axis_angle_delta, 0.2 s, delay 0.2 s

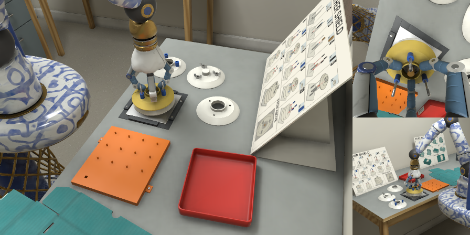R 401 148 50, 1 0 -100, 100 -4 1, 40, tips 0 -28 133, 23 14 133, -25 14 133. Base. Camera 729 -473 614, -28 67 -69, 94 34 -6

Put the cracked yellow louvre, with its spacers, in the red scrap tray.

position: 0.0 0.0 0.9; gripper: 2.4; thumb: 0.0 0.5 -0.2; index: -0.5 -0.3 -0.3; middle: 0.5 -0.3 -0.3
base: 0.0 0.0 0.0
